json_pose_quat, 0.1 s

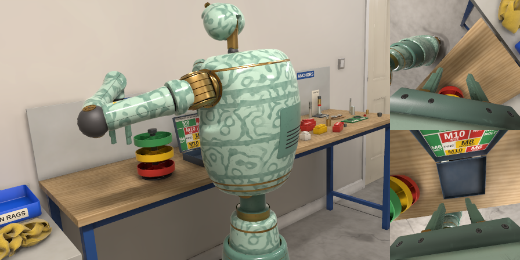R 381 -273 242, 0 0 -100, -26 -97 0, 48. L 396 253 233, 0 0 -100, 98 20 0, 57. Base. Camera -601 1148 532, 58 -79 -21, -81 -58 -8
{"right": {"position": [0.381, -0.273, 0.242], "rotation": [0.002, 0.991, -0.130, 0.000], "gripper": 0.048}, "left": {"position": [0.396, 0.253, 0.233], "rotation": [0.000, -0.634, -0.773, 0.000], "gripper": 0.057}, "base": [0.000, 0.000, 0.000]}

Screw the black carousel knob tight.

{"done": true}
